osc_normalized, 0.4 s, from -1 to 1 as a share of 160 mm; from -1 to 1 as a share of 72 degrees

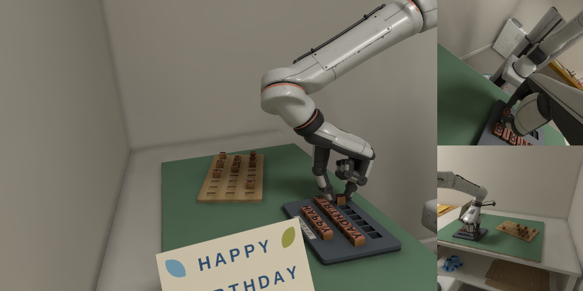R 454 -99 51, -1 6 -100, -99 15 2, 9, tips 22 44 177, 23 86 179, 9 64 89, -15 61 79, -31 60 72. Base. Camera 890 456 431, -25 -91 -34, -95 30 -9

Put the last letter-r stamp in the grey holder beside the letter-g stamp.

[-0.015, -0.010, 0.104, 0.000, 0.001, 0.018, 0.62, -0.005, -0.064, 0.000, -0.009, 0.076, -0.003, 0.001, -0.018, 0.049, -0.002, -0.019, 0.051, 0.001, -0.020, 0.045, 0.000, 0.000, 0.000]
